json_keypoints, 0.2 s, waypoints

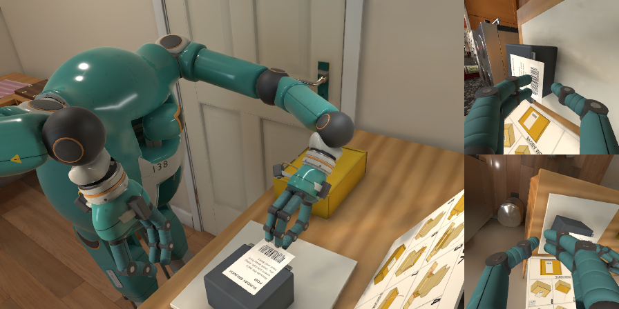R 385 -373 1068, 17 14 -98, -4 99 14, 6, tips 0 -12 146, 12 11 147, -12 11 146. L 512 -169 977, -24 -69 -68, 22 65 -73, 28, tips 0 23 145, 12 -22 146, -12 -22 146. Base. Camera 719 -694 1503, -42 75 -51, 89 44 -9
{"right": {"points": [364.1, -390.0, 1185.0, 385.2, -386.0, 1066.2, 384.1, -360.2, 1069.7], "thumb": [0.0, -12.2, 145.5], "index": [11.5, 11.3, 146.9], "middle": [-11.5, 10.5, 146.4]}, "left": {"points": [541.1, -85.6, 1058.9, 517.6, -153.1, 959.5, 507.1, -184.2, 994.8], "thumb": [0.0, 23.2, 145.2], "index": [11.5, -22.3, 146.0], "middle": [-11.5, -21.9, 146.4]}, "base": [0.0, 0.0, 0.000]}

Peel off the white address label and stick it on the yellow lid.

{"right": {"points": [364.0, -390.0, 1184.9, 385.2, -385.8, 1066.2, 384.0, -360.3, 1069.7], "thumb": [0.0, -11.8, 145.9], "index": [11.5, 11.3, 147.1], "middle": [-11.5, 10.9, 146.5]}, "left": {"points": [538.1, -96.9, 1057.9, 514.9, -164.2, 958.4, 504.3, -195.6, 994.0], "thumb": [0.0, 23.5, 145.3], "index": [11.5, -22.4, 145.9], "middle": [-11.5, -22.1, 146.1]}, "base": [0.0, -0.1, 0.000]}
